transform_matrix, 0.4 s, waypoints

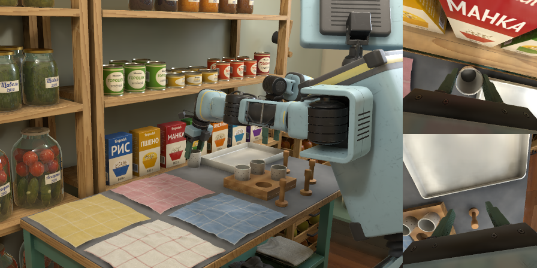R 491 -160 118, 0 1 -100, 2 -100 -1, 70. L 715 34 50, 26 0 -97, 1 -100 0, 54. Base. Camera -456 1316 575, 64 -73 -25, -74 -67 3
right matrix: 1.000 0.021 0.000 0.491 0.021 -1.000 0.008 -0.160 0.001 -0.008 -1.000 0.118; gripper: 0.070
left matrix: 0.965 0.011 0.262 0.715 0.011 -1.000 0.002 0.034 0.262 0.001 -0.965 0.050; gripper: 0.054
base: 0.000 0.000 0.000

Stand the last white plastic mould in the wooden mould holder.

right matrix: 1.000 0.020 0.000 0.491 0.020 -1.000 0.009 -0.160 0.000 -0.009 -1.000 0.118
left matrix: 0.965 0.012 0.262 0.715 0.012 -1.000 0.002 0.034 0.262 0.001 -0.965 0.075; gripper: 0.052
